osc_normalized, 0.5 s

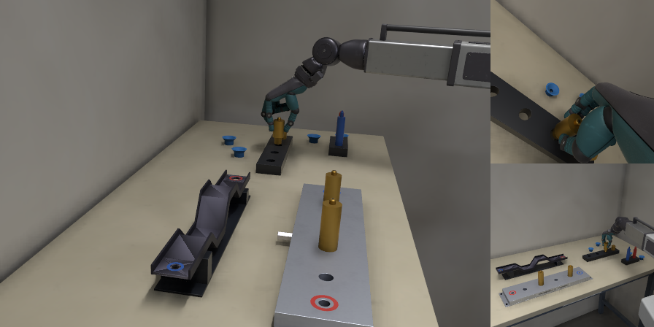R 782 190 895, 0 0 -100, 92 39 1, 22, tips 15 26 122, 24 63 123, 6 63 122, -8 29 71, -16 31 61. Base. Camera 122 1294 1214, 54 -78 -32, -81 -58 4

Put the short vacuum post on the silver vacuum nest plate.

[-0.101, 0.125, 0.556, 0.000, 0.000, 0.000, 0.84, 0.000, 0.000, 0.000, 0.000, 0.000, 0.000, 0.000, 0.000, 0.000, 0.001, -0.003, -0.032, 0.005, 0.000, -0.016, 0.000, 0.000, 0.000]
